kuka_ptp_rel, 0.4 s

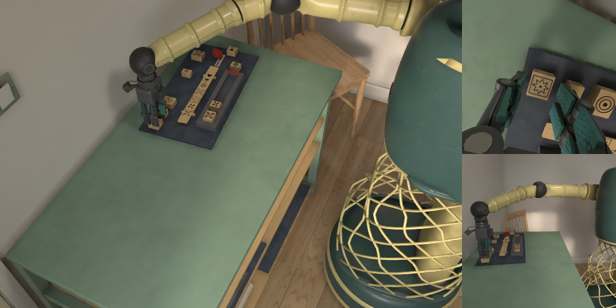R joints 95 -3 71 49 106 79 50, 918 180 63, 0 0 -100, 0 -100 0, 46. Torso joints 574. Camera 231 1181 1272, 25 -59 -77, -94 -35 -3

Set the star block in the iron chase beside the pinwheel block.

PTP_REL {A1 -0.88, A2 -0.15, A3 -0.64, A4 0.00, A5 -0.73, A6 -1.10, A7 0.27}
